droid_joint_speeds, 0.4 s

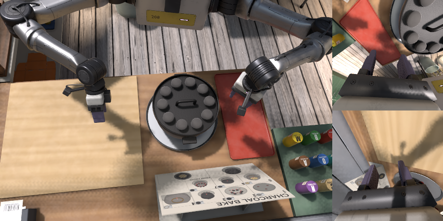R joints 101 54 -97 118 -110 71 -32, 546 -229 199, 52 9 -85, -83 -14 -53, 50. L joints 113 55 -96 111 107 -97 24, 463 272 273, 0 0 -100, -53 -85 0, 54. Torso joints 425. Base. Camera 859 -19 1075, -37 3 -93, -7 100 6

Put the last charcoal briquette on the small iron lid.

[0.00, 0.00, 0.00, 0.00, 0.00, 0.00, 0.00, 0.47, 0.01, 0.04, 0.00, -0.07, -0.02, -0.05, -0.05, 0.43, 0.000, 0.000, 0.000, 0.000]
